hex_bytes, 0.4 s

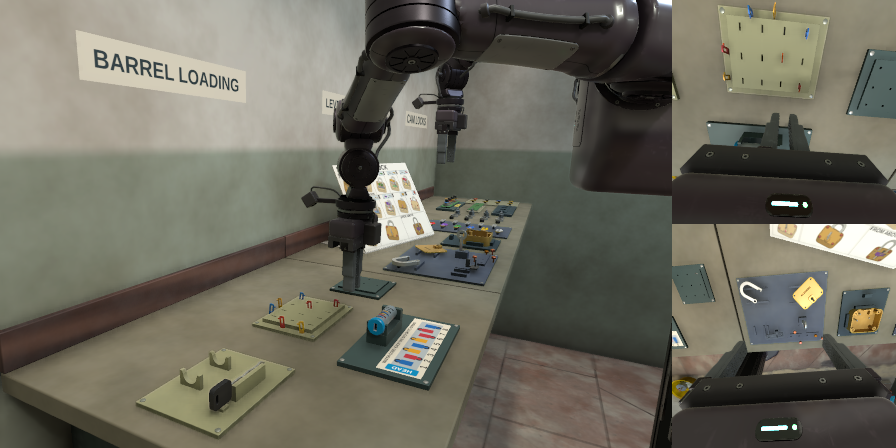R 293 39 1159, 0 100 0, 43 0 90, 110. L 35 250 745, -2 100 0, 44 0 90, 13. Base. Camera 325, 0 19 98, 100 -3 0

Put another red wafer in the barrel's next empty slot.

800805801800800800000A059059667F18257FEE15800800800
